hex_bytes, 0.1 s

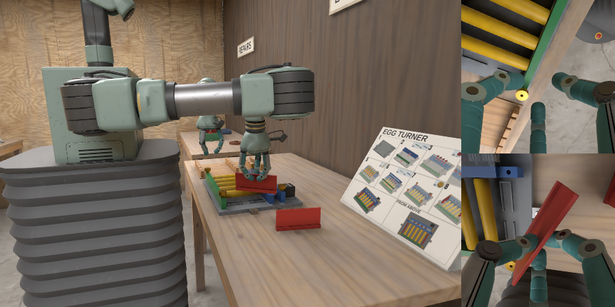R 73 255 860, 2 98 19, -27 19 -94, 8, tips 0 -8 146, 12 8 147, -12 8 147. L -90 224 1119, 0 100 1, -40 1 -92, 35, tips 0 26 147, 22 -13 147, -22 -13 146. Base. Camera 387, 0 21 98, 100 2 0

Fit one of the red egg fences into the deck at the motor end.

7A276689D83779E6C5FFF800800800800800800800800800800800800800800800BF8800800800800800800800800800800800800
